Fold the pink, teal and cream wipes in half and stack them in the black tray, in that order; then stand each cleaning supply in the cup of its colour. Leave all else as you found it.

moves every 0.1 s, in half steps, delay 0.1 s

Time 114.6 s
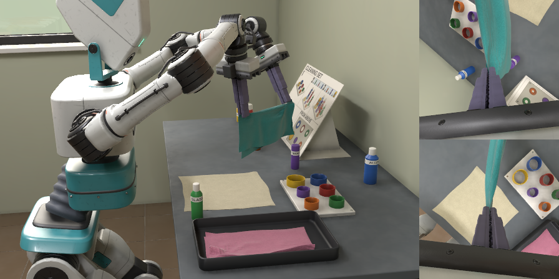C519 R523604614513598512570499428002e488555539 L560604650535587464440550562003e473567709

R501500497 B500500452
R500500496 L501500497 B500500443
B500500436
L502500499 B500500431
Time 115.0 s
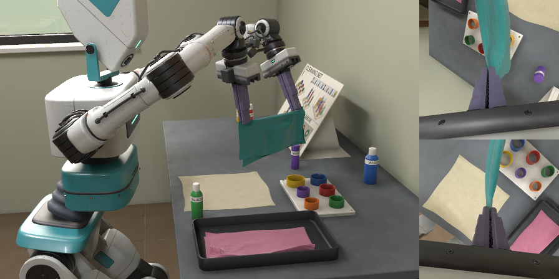C519 R523604595515598510558500418002e477556527 L565604625529587459450550571003e486567699

L502500499 B500500427
B500500425
B500500426
B500500428
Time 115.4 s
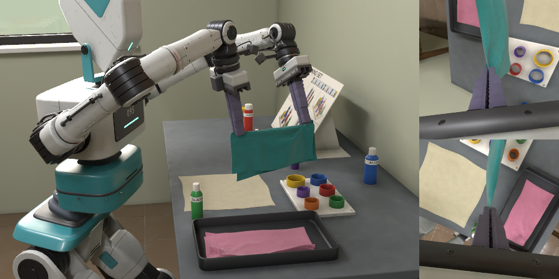C519 R516604569516598506538500407002e457556514 L564604588519587454467550580003e504567678

B500500433
B500500440
L501500502 B500500448
B500500458
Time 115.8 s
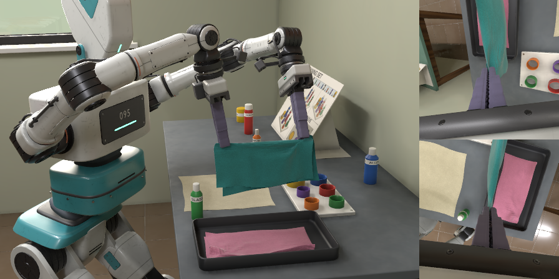C519 R506604548517598503518500402002e436556505 L556604557509587451484550585003e516567657

B500500469
R501500502 L502500504 B500500480
hold
R501500502 L502500504
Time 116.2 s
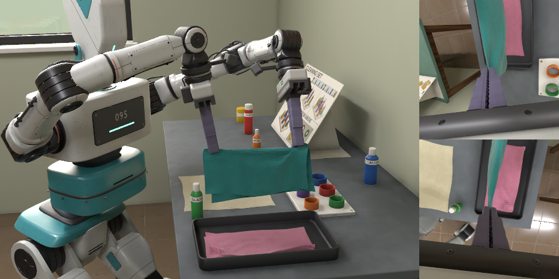C519 R500604540518598501510500400002e425556503 L551605545505587450491550586003e521567645

hold
hold
hold
R500500500
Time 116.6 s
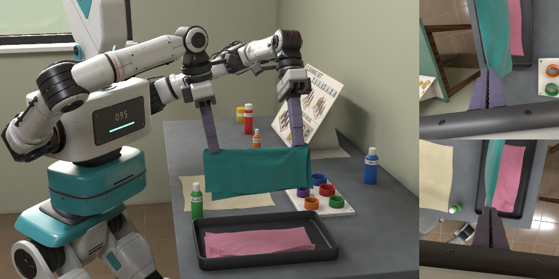C519 R500604540517598501510500401002e425556503 L552604545505587450491550586003e521567646

hold
hold
hold
hold
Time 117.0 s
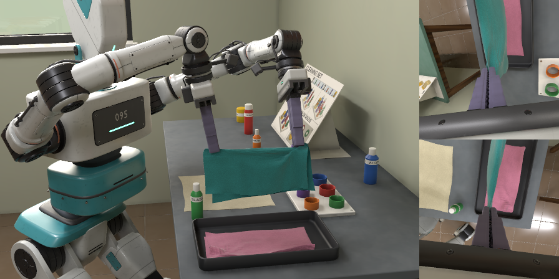C519 R501604540517598501510500401002e425556503 L552605545505587450491550586003e521567646

hold
hold
hold
hold
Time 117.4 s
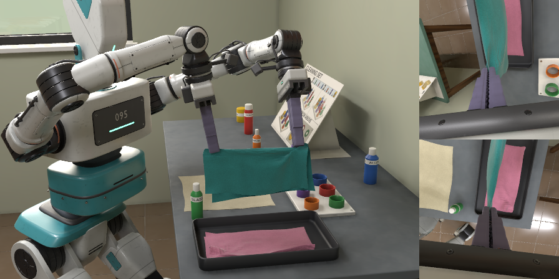C519 R501604540517598501510500401002e425556503 L552605545505587450491550586003e521567646

hold
hold
hold
hold
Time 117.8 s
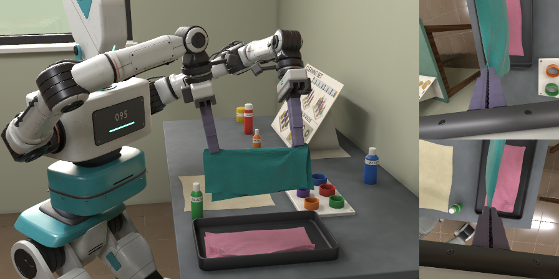C519 R501604540517598501510500401002e425556503 L552605545505587450491550586003e521567646

hold
hold
R500524504 L501524502500502500500
R500548509500502500500 L502548504
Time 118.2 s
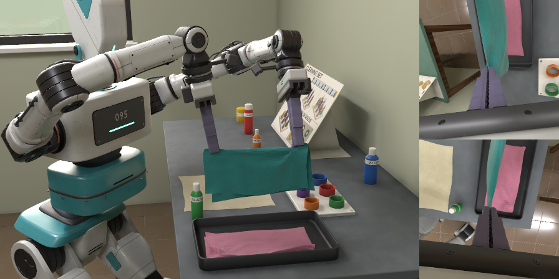C519 R501605540518598501510500401002e425556503 L552605545505587450491550586003e521567646

R500566513500504500500 L504566507500502500500
R499572516 L502572513500502500500
R499572521 L501570520500502500500
R499568521 L501566520
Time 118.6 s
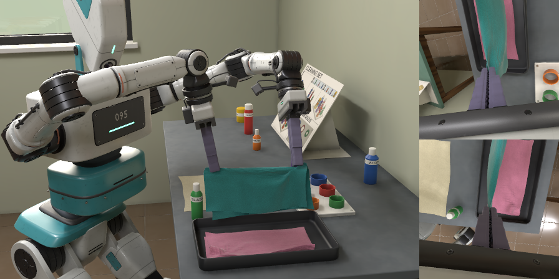C519 R501620543518598501508499400002e427560501 L552620548504587450493550586003e523573650

R499562512 L500562509
R498558496 L500560496
R500554473 L502554474e503516480
R502548456 L505548457e501512459
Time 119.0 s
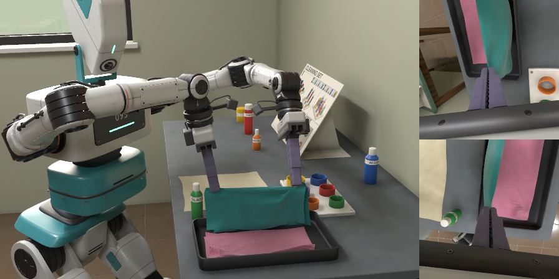C519 R501634544518598501508499400002e429565499 L552634548504587450493550586003e525580654

R504544446 L505542448
R505540444 L506542445
R504540446 L506540445
R503542449e486520482 L505540448
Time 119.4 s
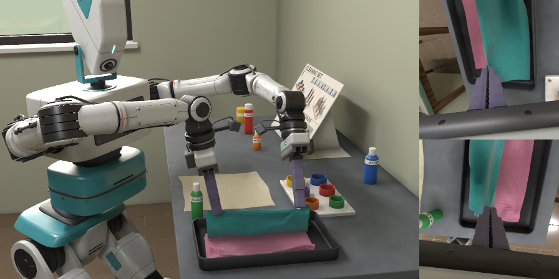C519 R502643533518598501508500400002e426572493 L553644537503587451493550587003e526583643

R502538456e488516486 L505538457
R503534462 L504534464
R502534465 L503532467
R502534468 L504532469
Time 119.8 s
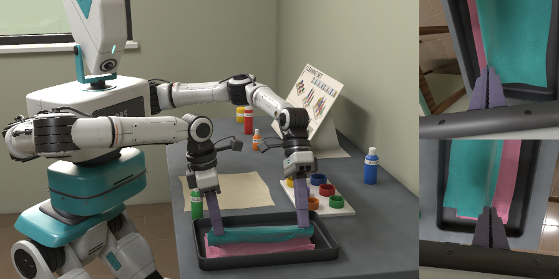C519 R502652523517598501508500400002e424576490 L554652527503587450493550586003e524589632

R503532471 L503530471
R501530475 L502526474
R501516484 L503516485
R500504496
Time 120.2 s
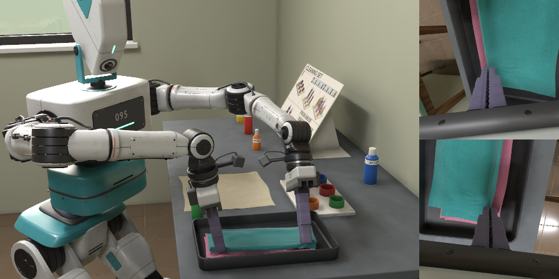C519 R503659517517598501508500400002e422580488 L554658521503587450493550587003e522593624

hold
hold
hold
R500500500501500502516 L502500499500500500516
R499500498 L501498497
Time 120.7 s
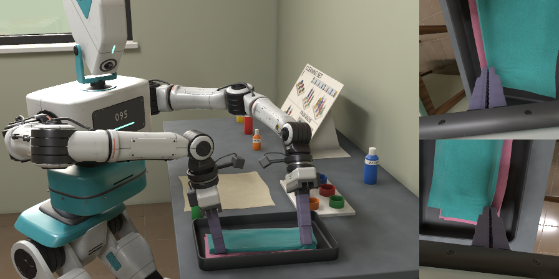C519 R503659517518598501508499400002e422581488 L554658521504587450493550586003e522594623

R499500494 L501496493
R501498488 L502494490
R503496487 L498494487
R502494486 L499494485
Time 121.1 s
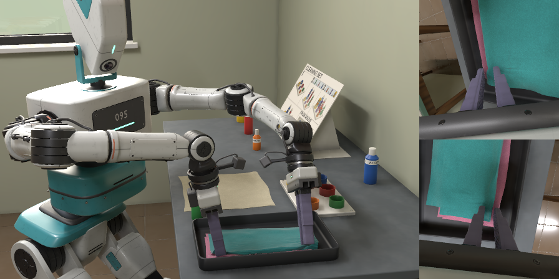C519 R503659516517599501508500400018e422581488 L555657520504587450493550586019e521594622

R501492484 L500490482
R502486486 L501486484
R502470490 L500470491
R499452498 L499452503499498498500
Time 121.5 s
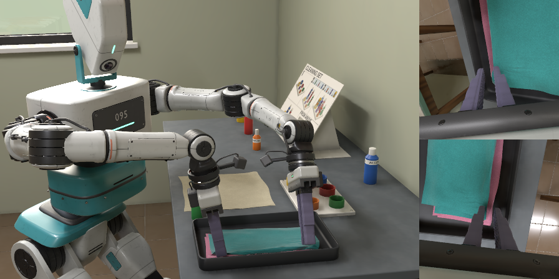C519 R503657513517599501508500400018e421581487 L555655516503587450493550586019e519594617

R496444511499492498500 L494442528502490499500
R497444524501482497505 L489446553507482501505
R493466535500474500500 L484464578509474500500
R491486540500468500508 L479488596512468501508
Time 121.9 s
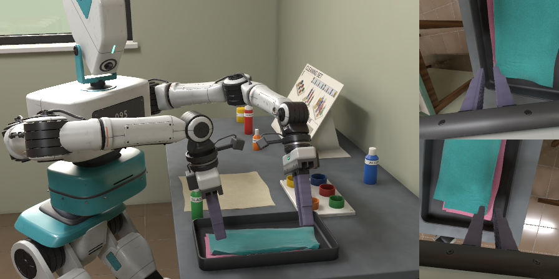C519 R503645515518598503515500401018e420576488 L553644522508588453487548587019e521585624

R493496544500466500500 L477498604513466503500e506448582
R496496545502466499504e507496505 L474498603513466503511
R497496547502466499500 L472498604513464503500
R498496548501466497503 L469498603512464505503
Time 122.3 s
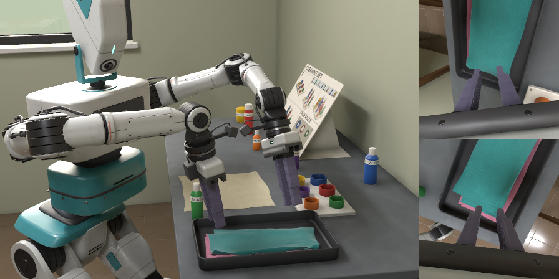C519 R501643524517598507539500408030e421576489 L548642544518591463465541584031e523573643

R499496547501466497500 L469498601512466505500
R502496548502466499504 L468498600513466507503
R503496550502466499500 L465498599513464507500
R506496551502466499503 L465498599513464507504e484478548
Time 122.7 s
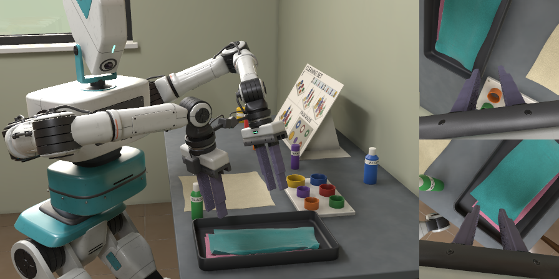C519 R501642535516598512562500422037e424576491 L541641567524594476442533574037e521567657

R507496553502466499500 L462498598513464507500e482478548
R507496553502466499500 L460498594511464508500
R508494556502466499500 L460496592510466511500
R511494557500466500504 L459496591510466511503
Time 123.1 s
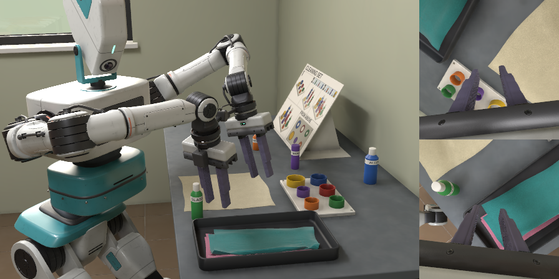C519 R503641547512598517581500441040e431577495 L533640588524597490422525558041e517563669

R512496559500466500500 L456498590510464511500
R512496559502466499500 L455498588510464511500e481502550
R511496562502466499500 L456496585508464512500e480506553
R513496565502466499500 L455496584508464512500e480514557
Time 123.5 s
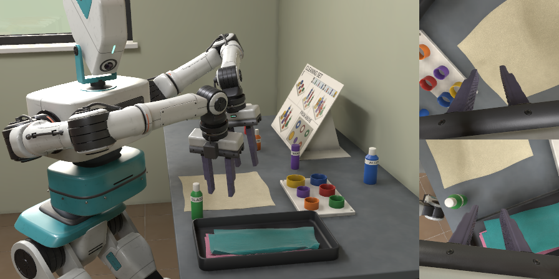C519 R505640560507598521594500465044e439578502 L524640608518598501408516536044e514564682

R517496568502466499500 L452498583506464512500e478522558
R515496569502466499500 L453496580506466512500
R514494567502468499500 L455496575506466512500
R514496563502470499500 L457498569504468512500
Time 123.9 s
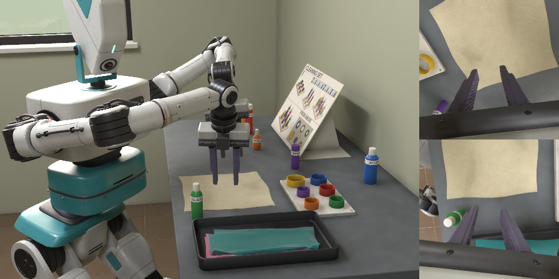C519 R508639575502597523600500491044e448579513 L513639626508599509401508510044e509570696

R513496552502476499500 L466498556503474510500
R507498537502484499500 L477498539504482507500
R504500516502492499500 L488498520e497520508
R502500504 L496498506501498502500
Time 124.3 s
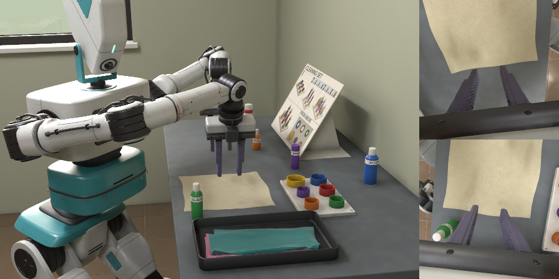C519 R511638586497597524600500510044e454580524 L506638639500599511400501490044e504579706

L500500500
hold
R500504500 L500504500
R502524499 L500524500
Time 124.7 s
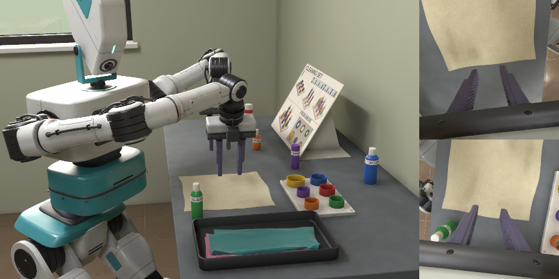C519 R511638587497597525599500511044e454581524 L505638639499599512401500490044e504580706

R502548499 L500548500
R502568499500498500500 L500568500500498500500
R502578499 L500580500
R500572500 L500572500500500500500
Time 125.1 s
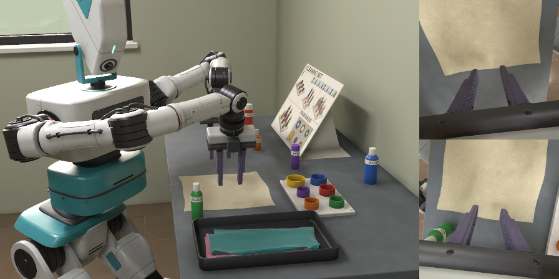C519 R511648587497597524599500511044e454586523 L505648639499599512401500489044e505584706

R500556500e502520499 L500556500e506522499
R499540498 L499540498e504518500
R500526500 L500528500e502512499
R500514500 L500514500e501508497
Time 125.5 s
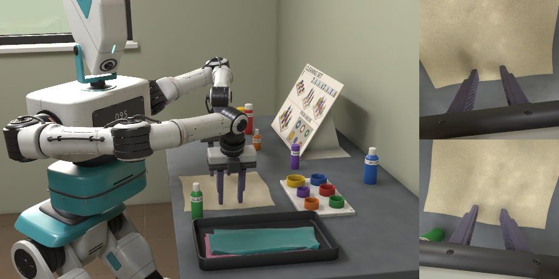C519 R511661587497597524599500511044e455591523 L505661639498599512401500489044e506588706

Le500506500
hold
hold
R500504500500500500495 L500504500500500500496
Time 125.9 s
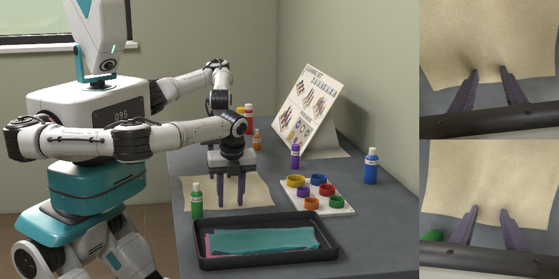C519 R511662587497597524599500511044e455592523 L505662639499599512401500489044e506589706

R501504502498500501490 L501504497500500500490
R499504503498500501490 L501504497500500500490
R500504504500500500490 L503504496500500500490
hold
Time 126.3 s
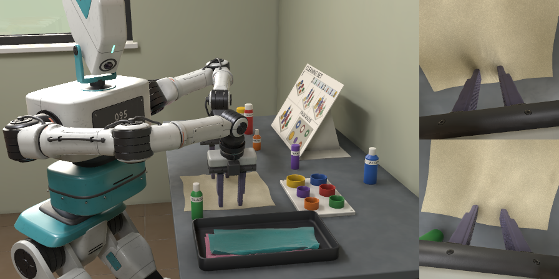C519 R511662587497597524599500511036e455592523 L505662639499599512401500489034e507589706

R500504504500500500490 L503504496500498500490
R500504504502500499490 L502504495500498500490
R500504504502500499490 L502504495500500500490
R501504506 L502504495500500500490
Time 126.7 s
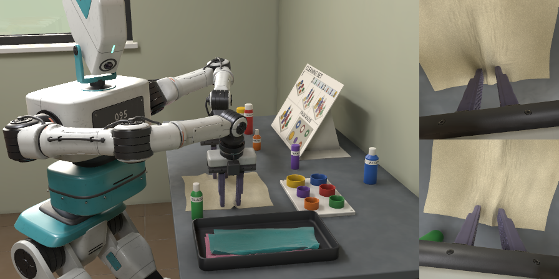C519 R511662587498597524599500511034e455592523 L505662638498599512401500489016e507589705

L501504497500500500492
R500504504500500500490 L503504496497500499493
R501504506500500500490 L501504497498500501495
R500504504500500500492
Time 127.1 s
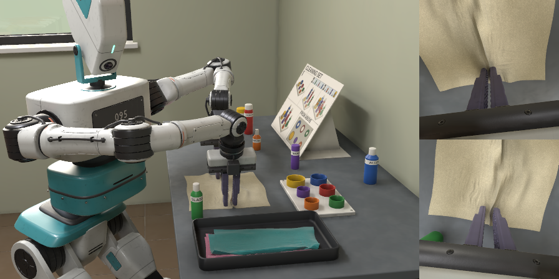C519 R511662588498597524599500511015e455592523 L505662638499599512401500489006e508588705

R499504503501500502492 L501504497500500500500
R499504503503500501492
hold
R498504501500500500495
